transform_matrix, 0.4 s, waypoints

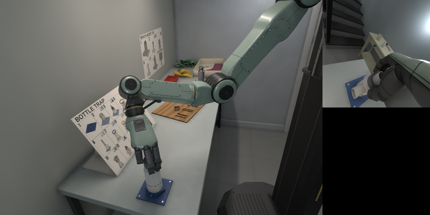R 605 282 148, 1 0 -100, -35 94 0, 56, tips 20 18 149, 31 94 150, 8 94 150, -14 48 80. Base. Camera 487 779 617, 11 -88 -47, -99 -7 -10
matrix: -0.937 -0.348 0.006 0.605 -0.348 0.937 0.003 0.282 -0.007 0.001 -1.000 0.148; gripper: 0.056; thumb: 0.020 0.018 0.149; index: 0.031 0.094 0.150; middle: 0.008 0.094 0.150; ring: -0.014 0.048 0.080
base: 0.000 0.000 0.000

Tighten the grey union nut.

matrix: -0.863 -0.506 -0.002 0.605 -0.506 0.863 0.000 0.281 0.002 0.001 -1.000 0.149; thumb: 0.019 0.018 0.149; index: 0.031 0.093 0.150; ring: -0.014 0.048 0.079
